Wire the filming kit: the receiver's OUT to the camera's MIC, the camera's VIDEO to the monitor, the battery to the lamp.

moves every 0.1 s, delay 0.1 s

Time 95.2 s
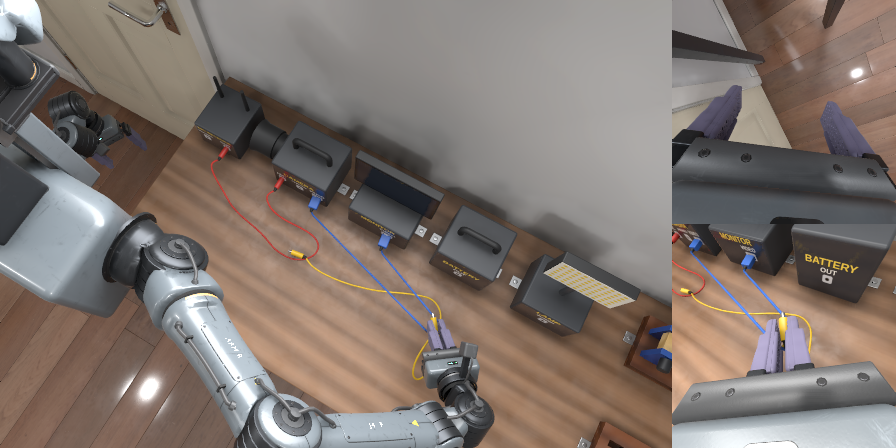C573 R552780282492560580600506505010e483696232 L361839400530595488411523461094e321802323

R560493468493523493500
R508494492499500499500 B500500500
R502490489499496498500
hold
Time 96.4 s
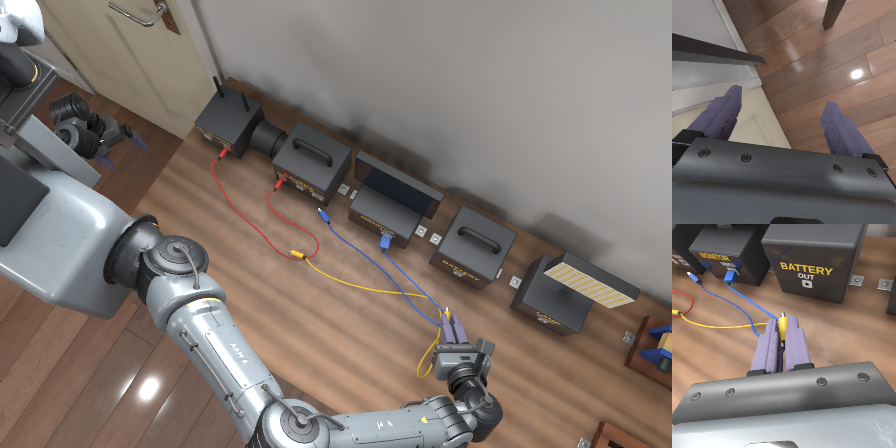C573 R556781284494558581599511500010e484700232 L362840399530595487411523461094e321802323

R505497493
R505497493
R501498496
hold
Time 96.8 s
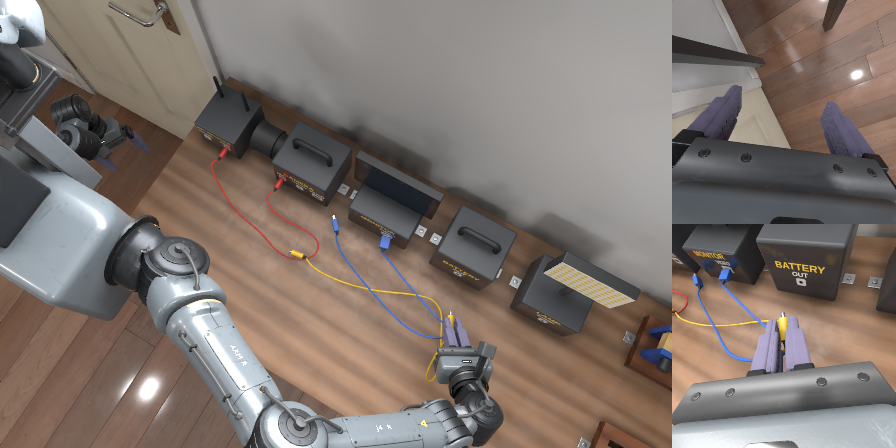C573 R558780282497559580600508498011e483699231 L363840398530594487411523461094e321802323

hold
hold
hold
hold
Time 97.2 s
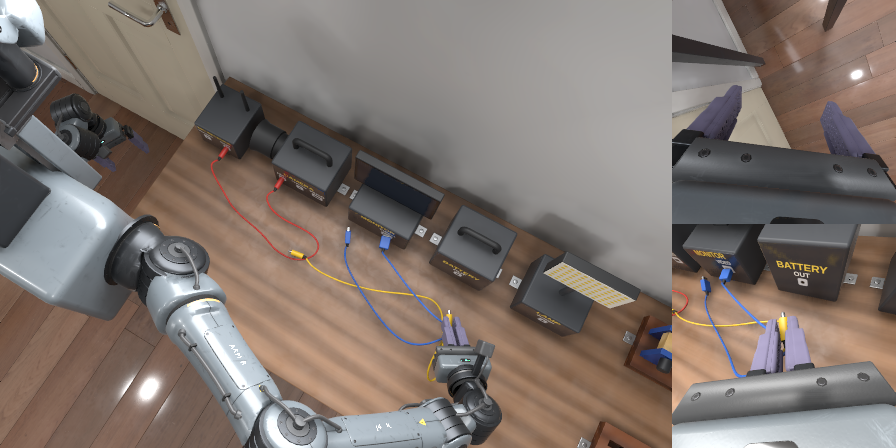C573 R557780282497559580600508498011e483699231 L363840398530594487411523461094e321802323

hold
R493504498500495499500
R485507496499489499500
R480510494499486499500
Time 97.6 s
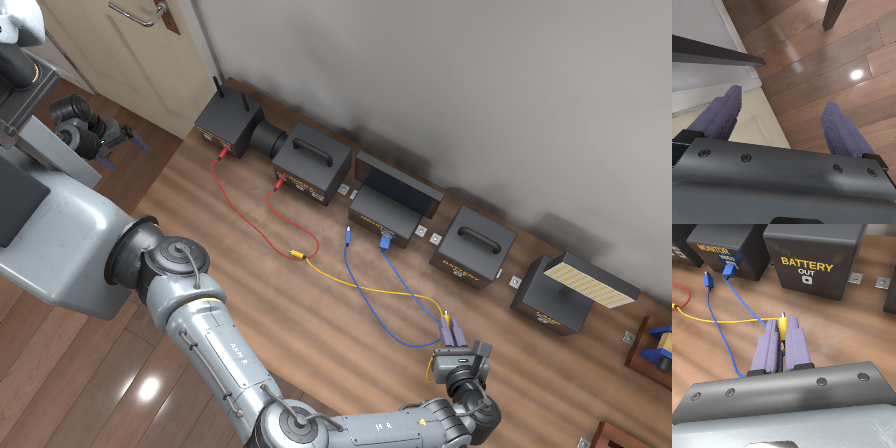C573 R554782282491560579600507506011e484698233 L363840398530594487411523461094e321802323

R477511493499483498500
R475512493499482498500
R475513493499482498500
R475513493499482498500
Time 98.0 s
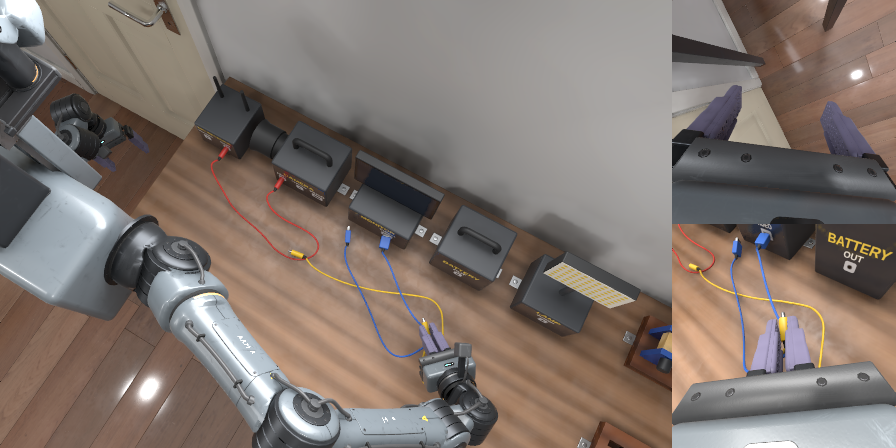C573 R543787279473562574595504531011e488696237 L363840398530594487411523461094e321802323

R475512492499482498500
R476512492499482498500
R476512492499483498500
R476512492500483498500
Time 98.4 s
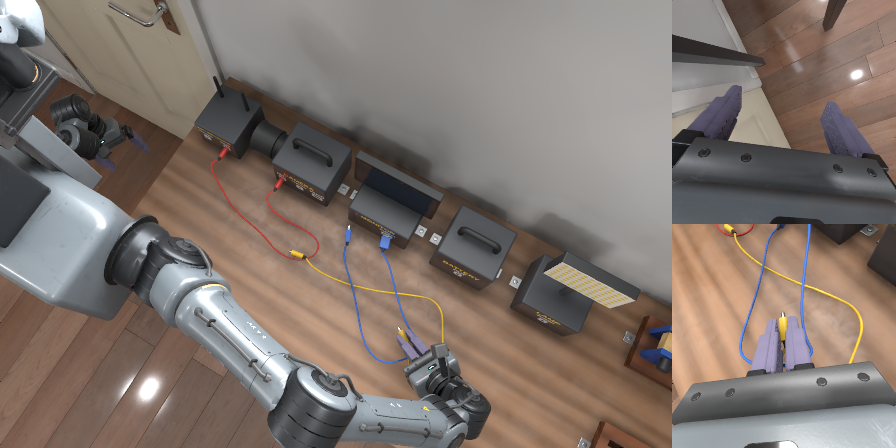C573 R532792275456564563583502556011e494693245 L363840398530594487411523461094e321802323

R477513492500483498500
R481516494500486498500
R487518496500491499500
R492517499
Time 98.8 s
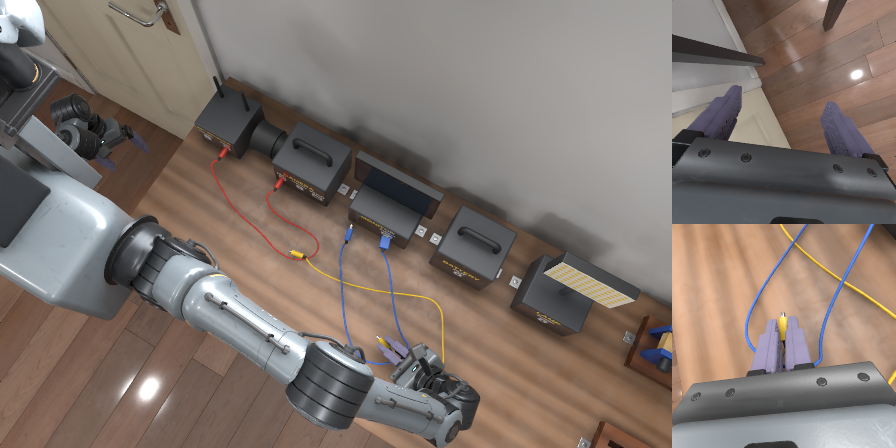C573 R524799272446565553570500572011e499693252 L363840398530595487411523461094e321802323

R497514500500499500515
R500508500
hold
R500500500
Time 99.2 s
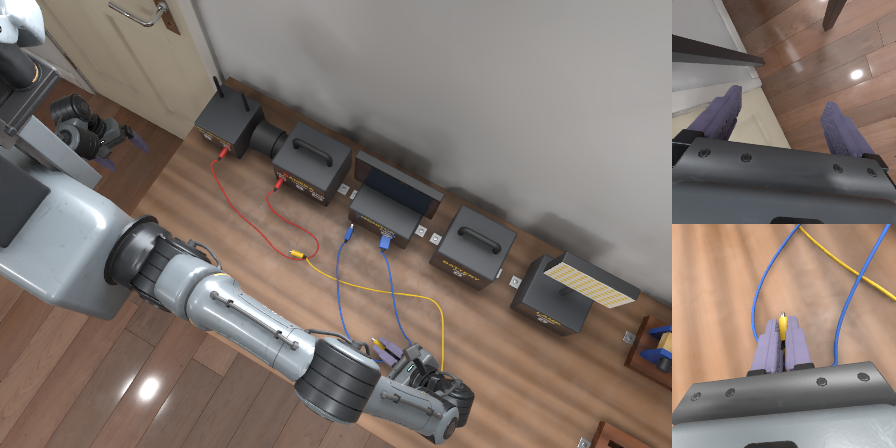C573 R523803273445565553569499572011e501696253 L363840398530594487411523461094e321802323

hold
hold
hold
hold
R501491500
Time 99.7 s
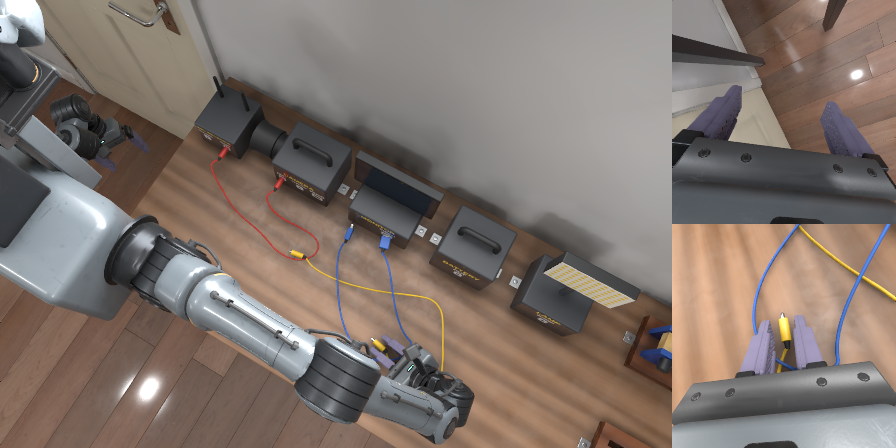C573 R523803273445565553569500572026e501695253 L363840398530594487411523461094e321802323

R503483501
R509484504499504499500
R515490508499508499500
R521496512499511499500
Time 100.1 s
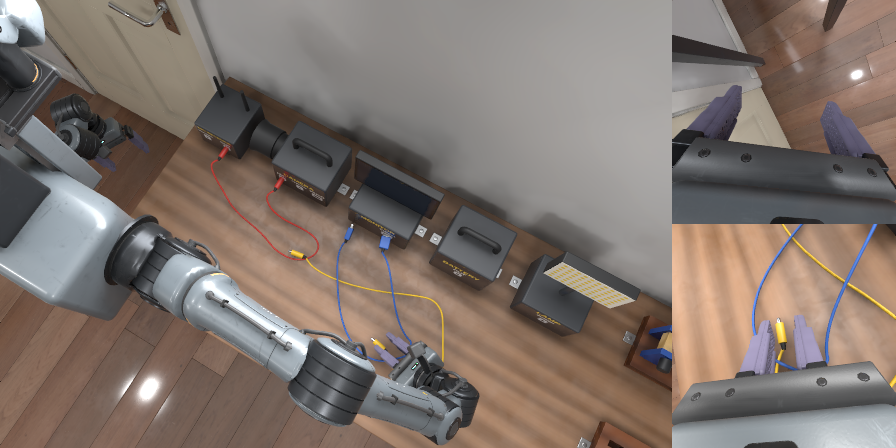C573 R527797274449566555573500568026e498692251 L363840398530594487411523461094e321802323

R524501514499513499500
R521508513499512499500
R515513509499509499500
R507515505
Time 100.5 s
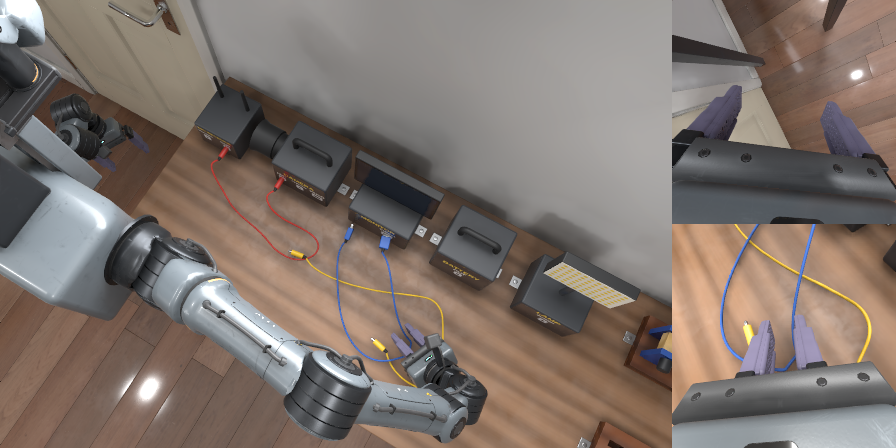C573 R536800279460568562584500555026e498696248 L363840398530594487411523461094e321802323

R503513501500501500500
hold
R500502500
hold
